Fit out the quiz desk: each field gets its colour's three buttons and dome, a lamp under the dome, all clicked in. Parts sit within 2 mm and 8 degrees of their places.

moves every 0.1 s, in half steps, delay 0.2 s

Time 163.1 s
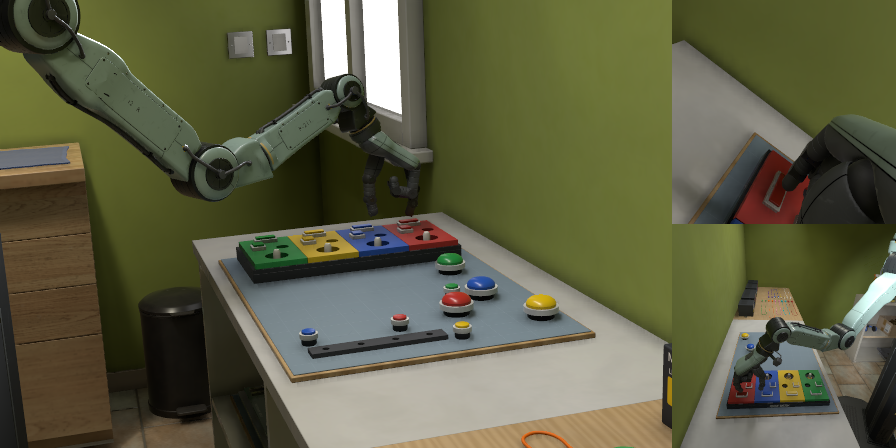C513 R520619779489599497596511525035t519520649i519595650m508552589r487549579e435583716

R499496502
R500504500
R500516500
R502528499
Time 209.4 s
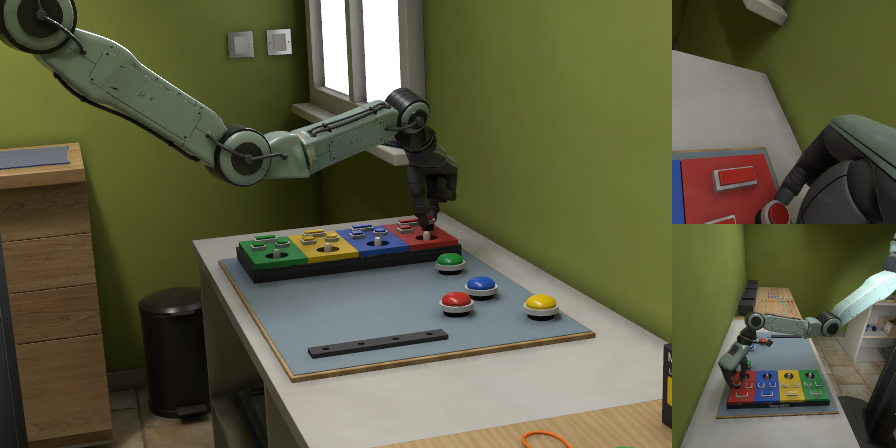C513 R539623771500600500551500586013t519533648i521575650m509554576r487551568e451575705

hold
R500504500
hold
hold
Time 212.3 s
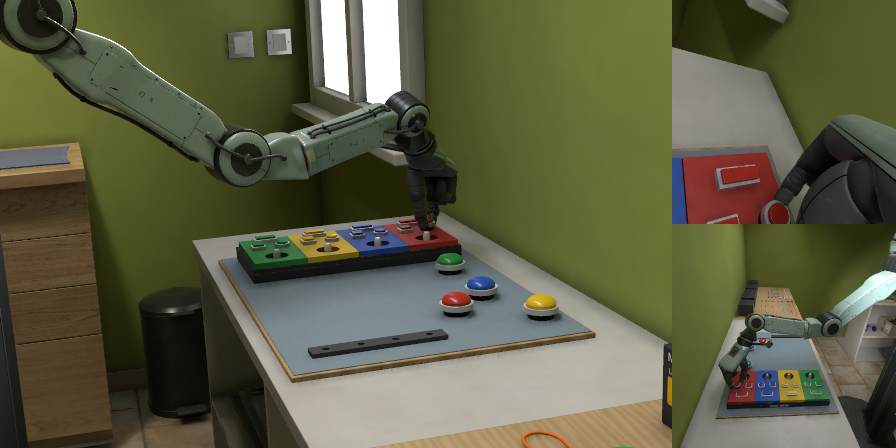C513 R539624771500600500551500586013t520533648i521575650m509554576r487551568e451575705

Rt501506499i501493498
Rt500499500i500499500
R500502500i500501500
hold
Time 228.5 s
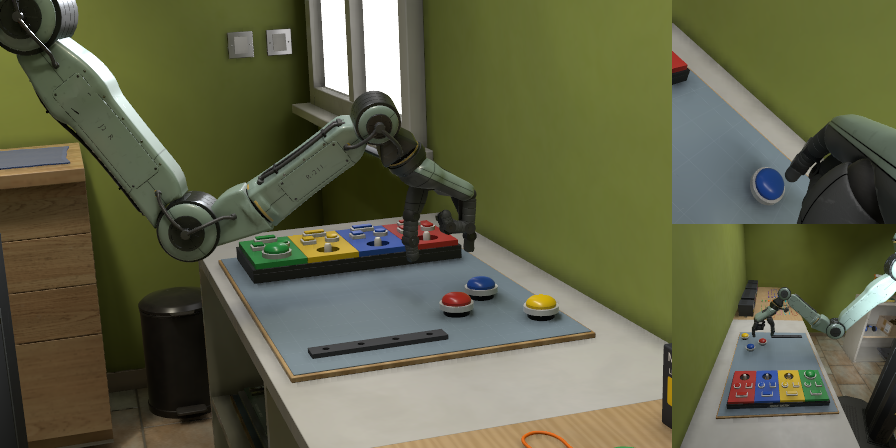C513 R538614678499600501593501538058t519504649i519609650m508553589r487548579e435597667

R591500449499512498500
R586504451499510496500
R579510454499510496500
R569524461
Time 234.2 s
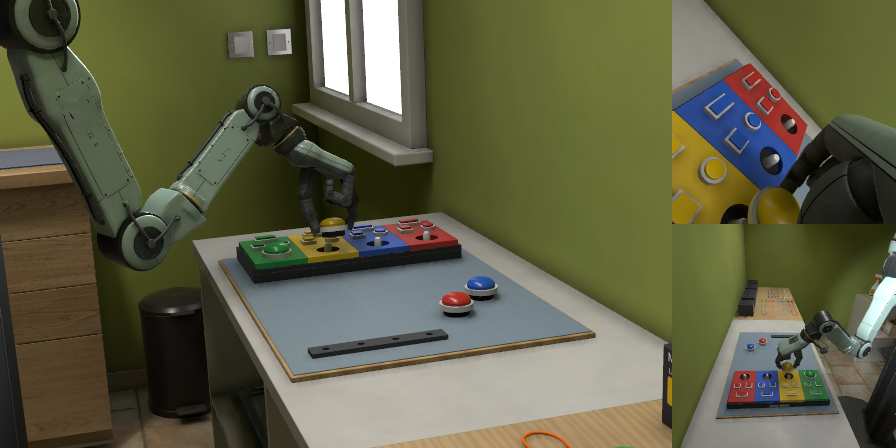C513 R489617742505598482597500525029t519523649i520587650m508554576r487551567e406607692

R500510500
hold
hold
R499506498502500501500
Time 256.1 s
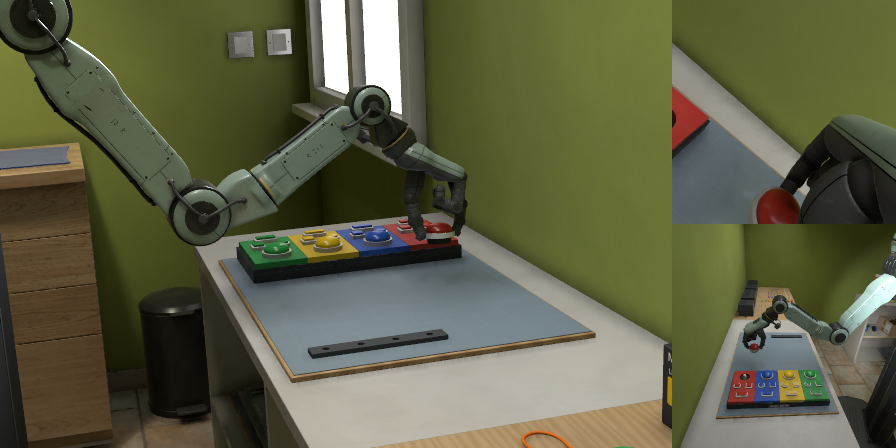C513 R538614717503599490597500525029t519523649i519587650m508554576r487552568e435595686

R494500602494500498500
R494500602
R495502598497498497500
R496512582
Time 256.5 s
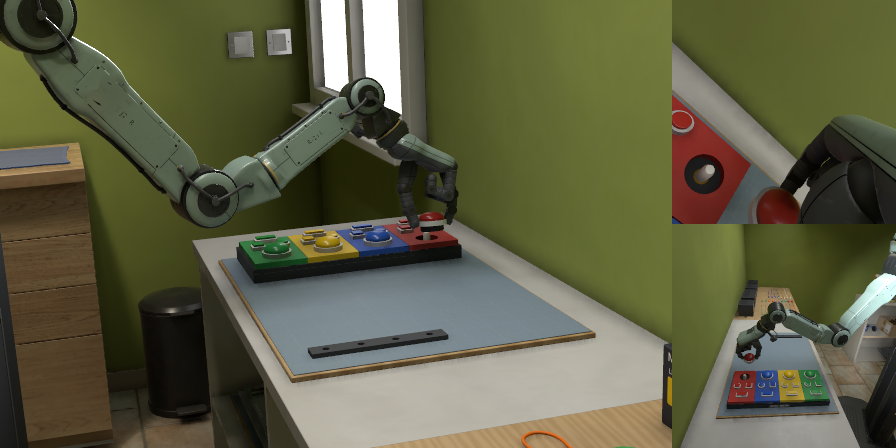C513 R537615739503599484597501524029t519523649i519587650m508554576r487552568e436591698

R497522563
R499524535
R499520512
R498512499
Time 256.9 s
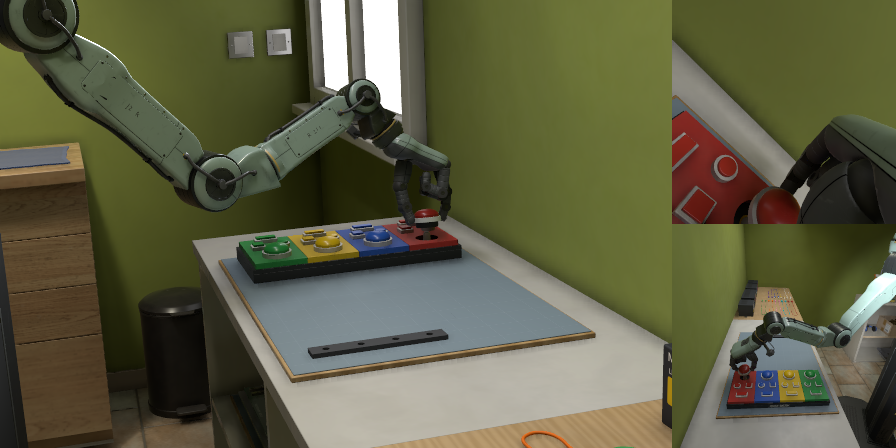C513 R536618756504598483597500525029t519523649i519587650m508554576r487552568e437586708

R501504498
hold
hold
R499504498
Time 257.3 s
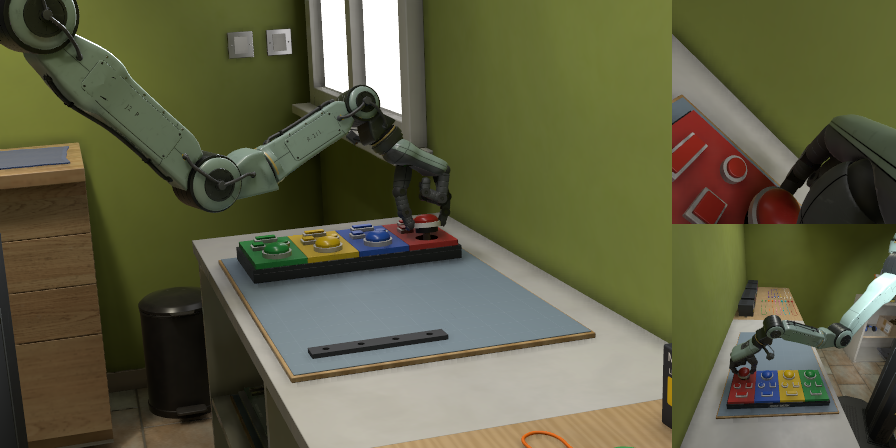C513 R536620756505598483597500525029t519523649i519587650m508554576r487552568e437586708

R499510496
R499512496
R501512498
R500510500505500504500
R501506498512500503500
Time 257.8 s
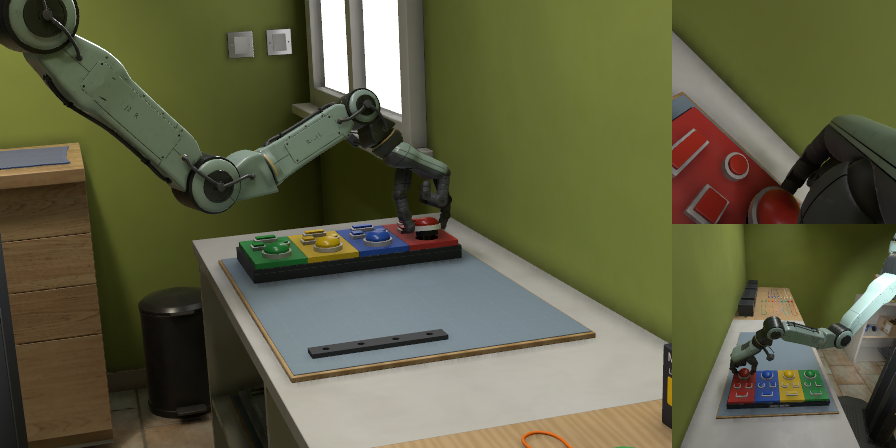C513 R536622756505598483597500525029t519523649i519587650m508554576r487552568e436587707

R502504492521500506500
R501504490527500508500
R502502492519500505500
hold
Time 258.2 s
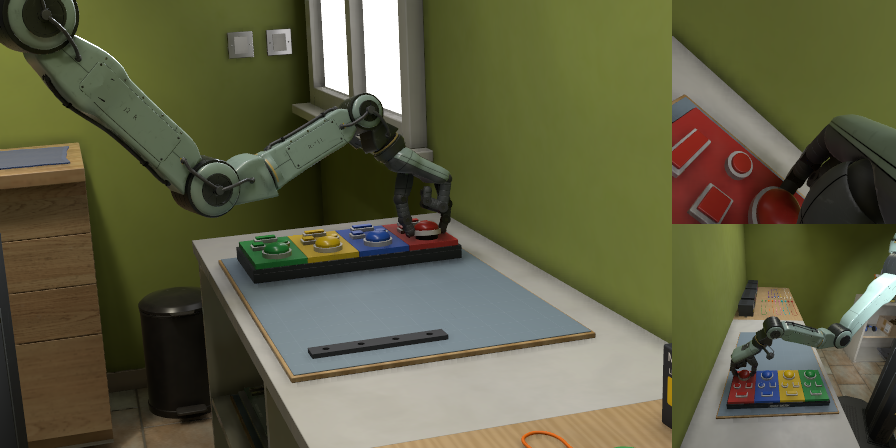C513 R536624756502600492597500525029t519523649i519587650m508554576r487552568e436588705

hold
hold
Rt502520496i503481496
Rt501507499i501493499
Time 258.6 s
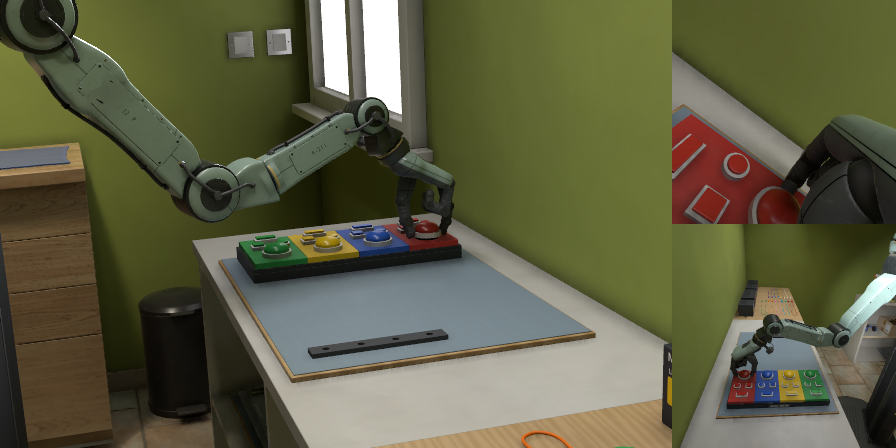C513 R536624755499600500597501525029t519523649i519587650m508554576r487552568e437589702

Rt500499500i500501500
hold
hold
Rt500499500i500501500
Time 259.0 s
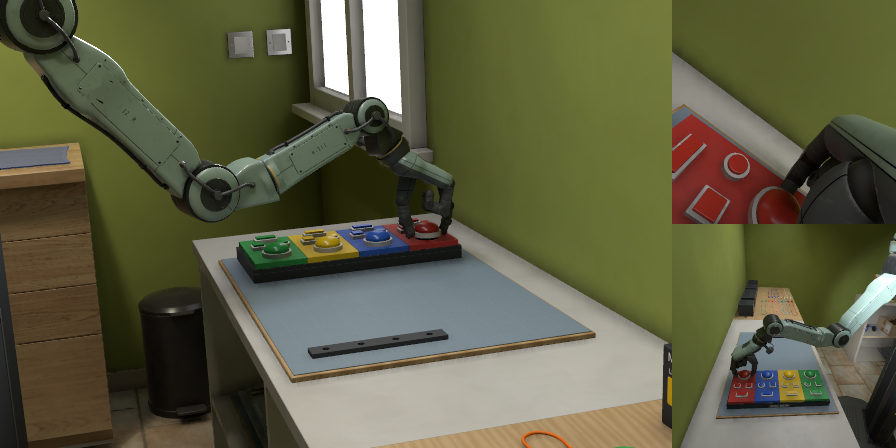C513 R536624755499600500597501525031t519521649i519588650m508554576r487552568e437589702

Rt500497500i500502500
Rt500494500i500507500m500499504r500499503
Rt500493500i500508500m500499507r500499506
Rt500497500m500500507r500499506
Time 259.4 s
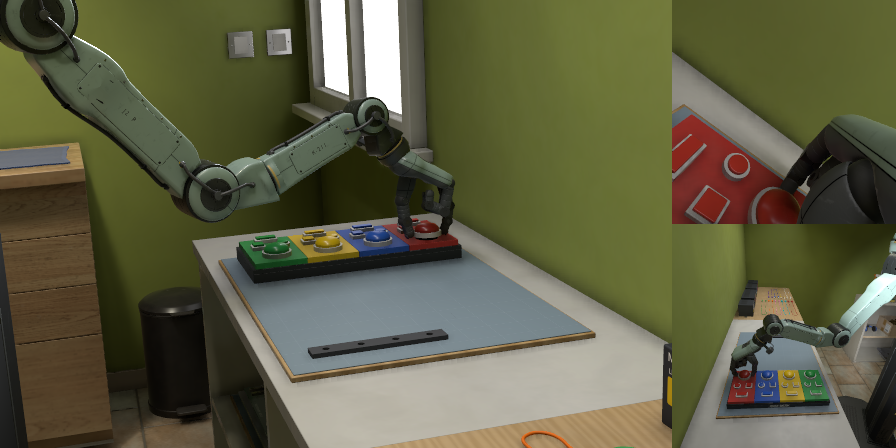C513 R536624755499600500597501525034t519519649i519590650m508554576r487552568e437589702

Rm500500507r500499506
Rm500500507r500498505
R500488500r500498504
R498476499r500499503
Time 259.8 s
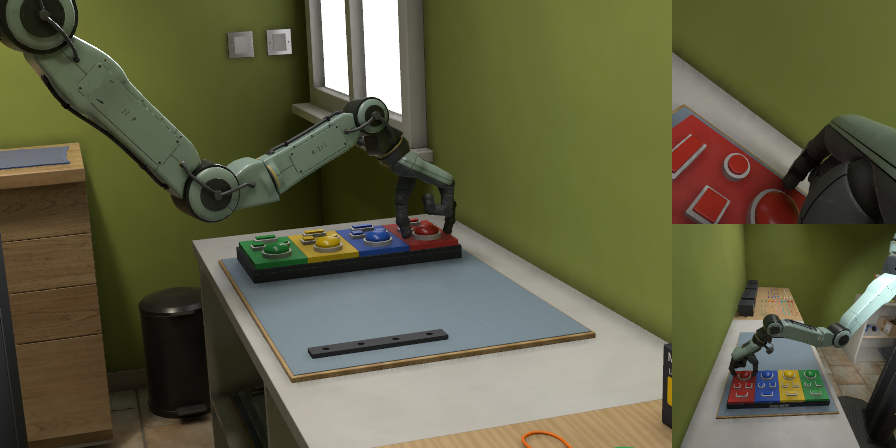C513 R536624755499600500597501525043t519514649i519598650m508553584r487550575e437589702

R492468498499500502500
R483470495499500504500
R472476490498500508500
R462484487496500513500
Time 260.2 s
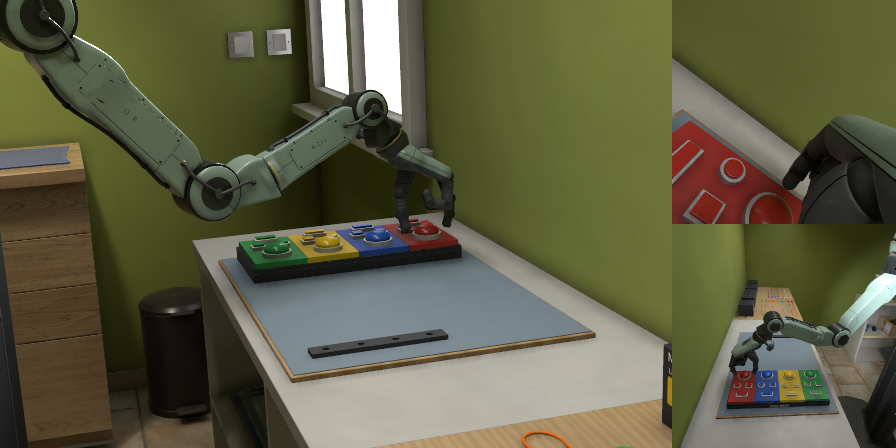C513 R536620755499600500597501525042t519514649i519598650m508553589r487548580e437589702

R463492490494500513500
R471500492495500509500
R485508494
R497512497
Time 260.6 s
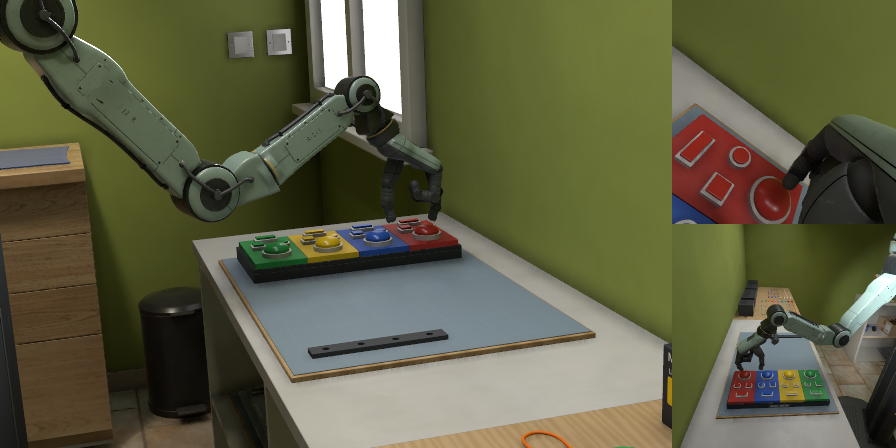C513 R528616753492600498596508525042t519514649i519598650m508553589r487548580e436590702

R502520499
R502528499
R501538498
R501544498
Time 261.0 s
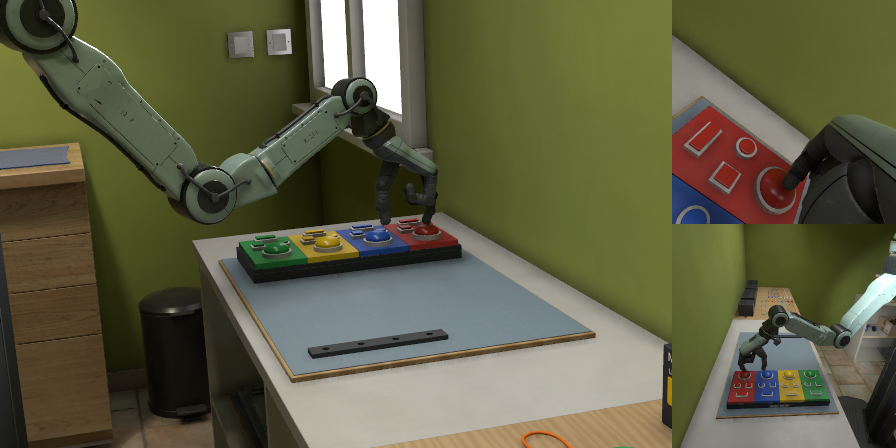C513 R527617752491600498596509525042t519514649i519597650m508553589r487548580e435590702

R499542498
R497540497i501506501
R495526496i501507501
R494510498i501508501
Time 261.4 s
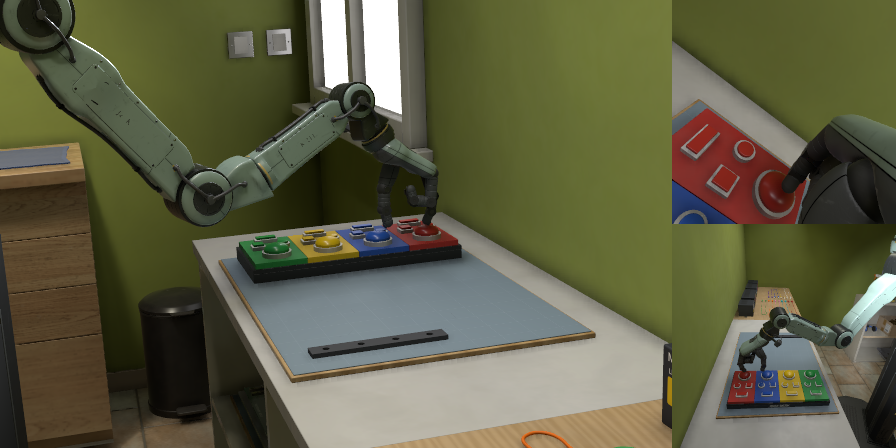C513 R527618752494600499597506525040t519514649i519593649m508553589r487548580e434591701

R496496499i500508501
R498486499
R500486500
Ri500497500
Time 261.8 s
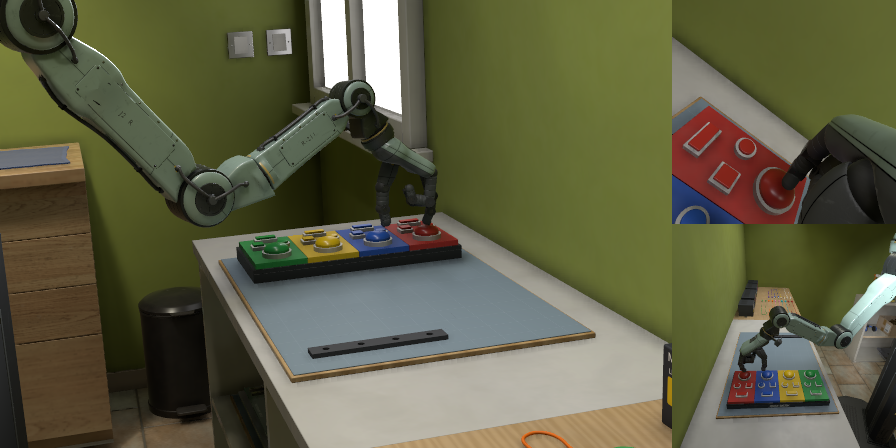C513 R526618752492600498596508525043t519514649i520599650m508553589r487548580e434591701

Ri500496500
hold
R500500500
hold
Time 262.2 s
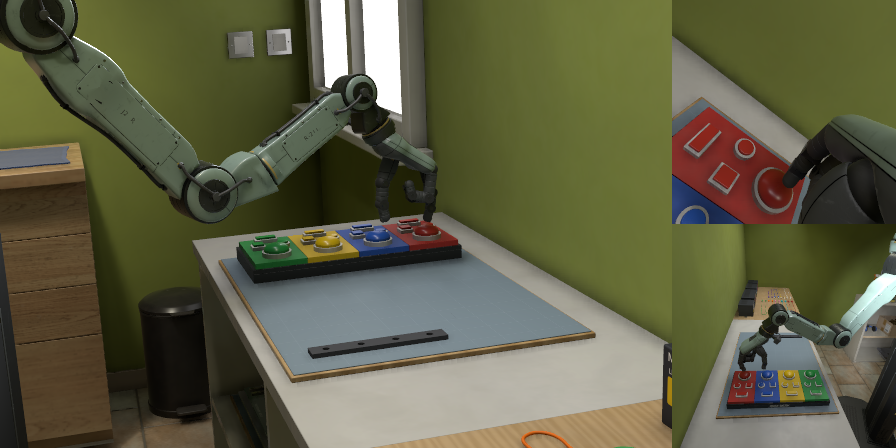C513 R526616752490599497596510525043t519514649i520600650m508553589r487548580e436590702

R498494499t501495500i500504500
R496484499t501492500i500508500
R489466495t500489500i499510500
R478448490t500489500i500510500
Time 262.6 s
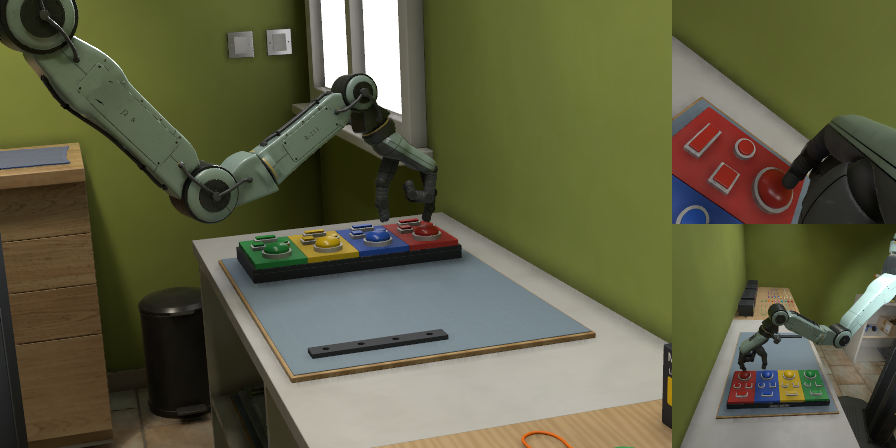C513 R526615752490599497596511525044t519513649i520600650m508553589r487548580e436590702

R466440482501500496500t500489500i500510500
R451444476502500494500t500490500i500509500
R436454470502500494500t500494500
R425464464502500492500
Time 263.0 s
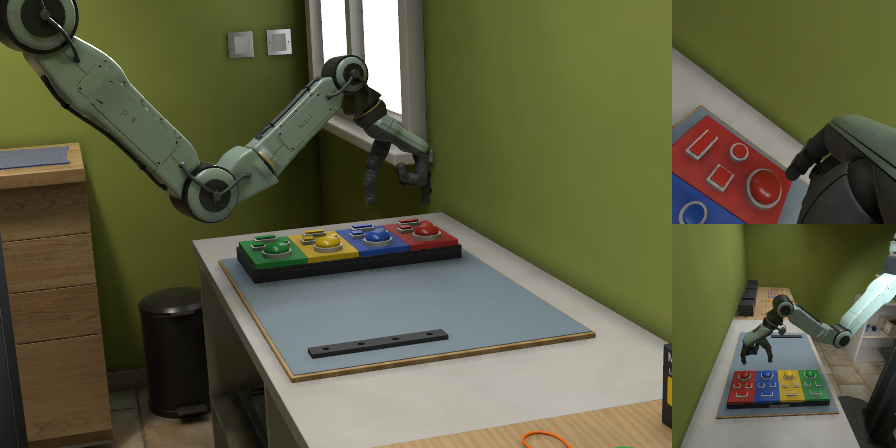C513 R522605750492600498596509525065t520499649i519614651m508553589r487548580e435590702

R427470465502500494500
R436476470501500496500
R450482478501500498500
R467490485
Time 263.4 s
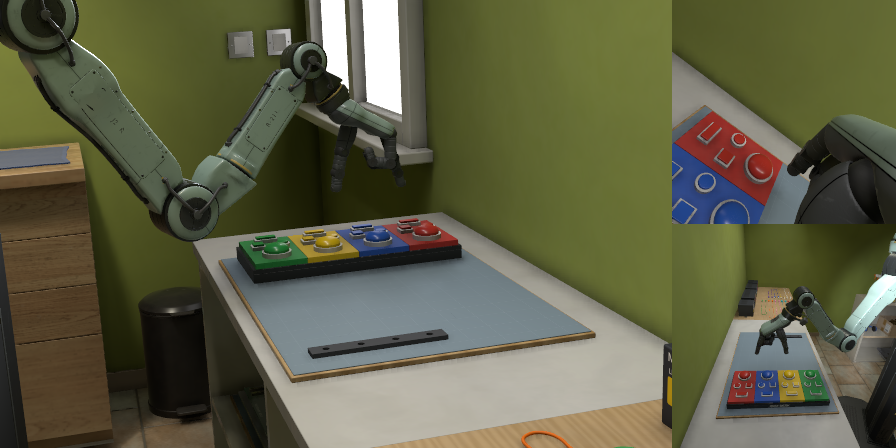C513 R507596743498600500597502525074t519493649i519619650m508553589r487548580e426597698

R483494493
R494498498
R500500500500500500500
hold
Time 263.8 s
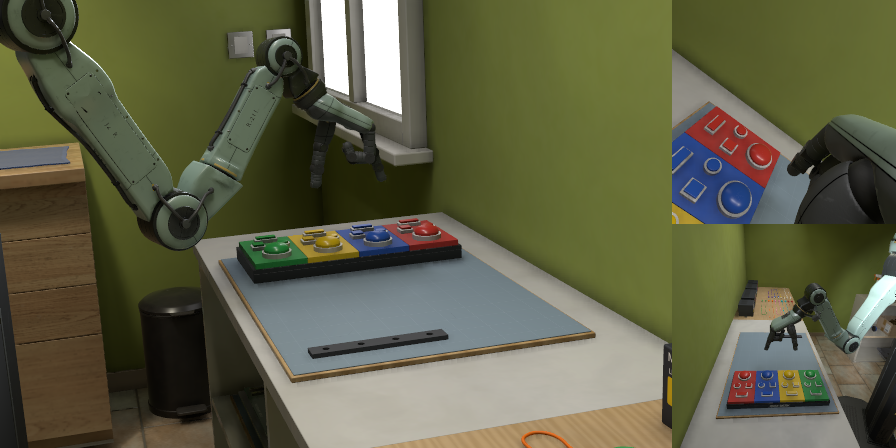C513 R499593739500600500597500525074t519493649i519619650m508553589r487548580e422600696

hold
hold
hold
hold
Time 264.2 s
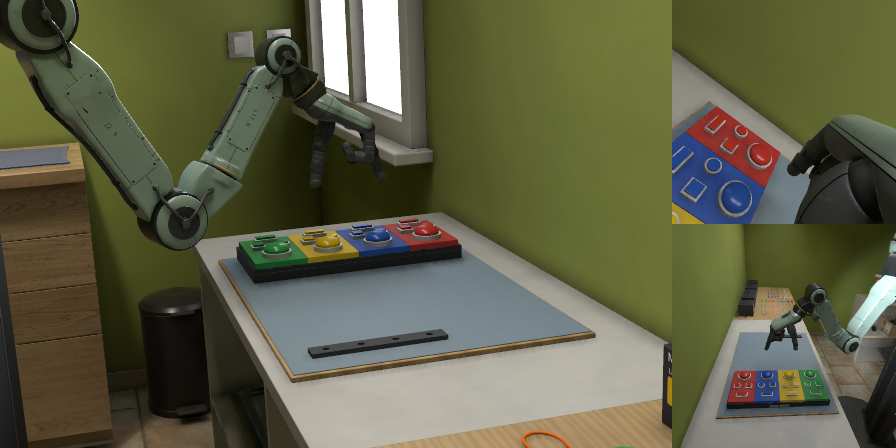C513 R499593739500600500597500525074t519493649i519619650m508553589r487548580e422600696

hold
hold
hold
hold
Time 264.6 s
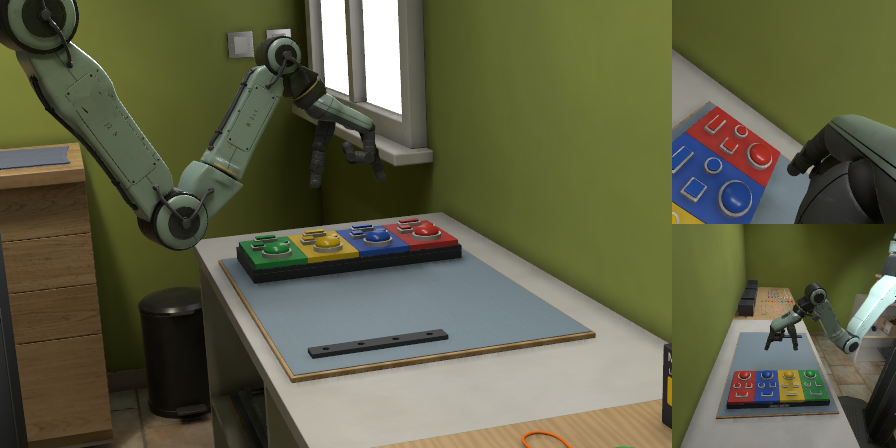C513 R499593739500600500597500525074t519493649i519619650m508553589r487548580e422600696

hold
hold
hold
hold
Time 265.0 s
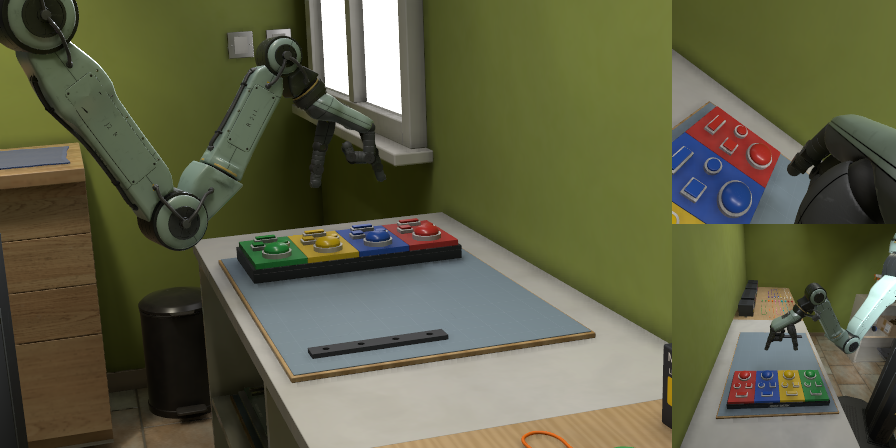C513 R499593739500600500597500525074t519493649i519619650m508553589r487548580e422600696

done
